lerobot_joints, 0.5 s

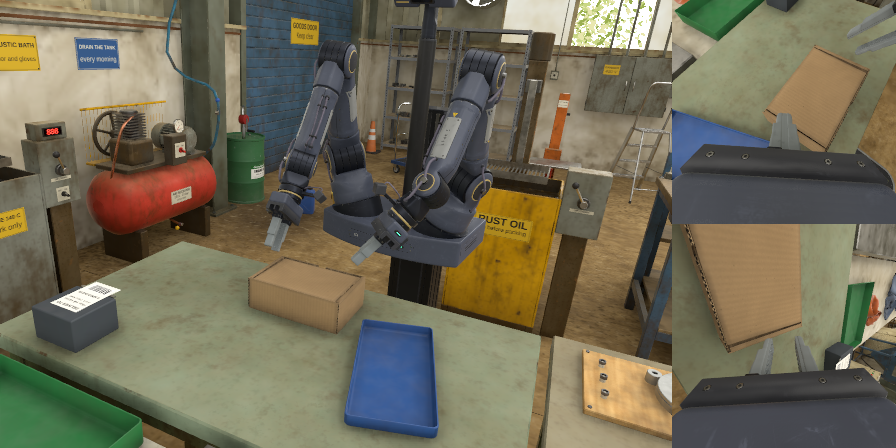R joints -43 39 -40 120 -20 -6 -66, 516 -128 137, 60 8 -79, 79 10 61, 31. L joints -21 30 -28 115 -104 -28 54, 514 113 165, 47 -51 -72, -79 -60 -9, 0. Torso joints 580. Base. Camera 1407 586 612, -81 -48 -34, -53 85 6
{"right_j1.pos": -43.4, "right_j2.pos": 38.6, "right_j3.pos": -40.0, "right_j4.pos": 119.9, "right_j5.pos": -20.2, "right_j6.pos": -5.7, "right_j7.pos": -65.8, "right_grip.pos": 28, "left_j1.pos": -21.5, "left_j2.pos": 30.4, "left_j3.pos": -28.0, "left_j4.pos": 114.7, "left_j5.pos": -104.1, "left_j6.pos": -27.6, "left_j7.pos": 53.5, "left_grip.pos": 0, "t1.pos": 579.7, "forward.pos": 0.0, "left.pos": 0.0, "turn_left.pos": 0.0}

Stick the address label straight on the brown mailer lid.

{"right_j1.pos": -21.2, "right_j2.pos": 39.8, "right_j3.pos": -35.2, "right_j4.pos": 112.2, "right_j5.pos": -31.3, "right_j6.pos": -23.5, "right_j7.pos": -67.8, "right_grip.pos": 28, "left_j1.pos": -27.2, "left_j2.pos": 41.9, "left_j3.pos": -35.7, "left_j4.pos": 93.5, "left_j5.pos": -130.2, "left_j6.pos": -48.5, "left_j7.pos": 75.9, "left_grip.pos": 0, "t1.pos": 579.8, "forward.pos": 0.1, "left.pos": 0.2, "turn_left.pos": 0.0}
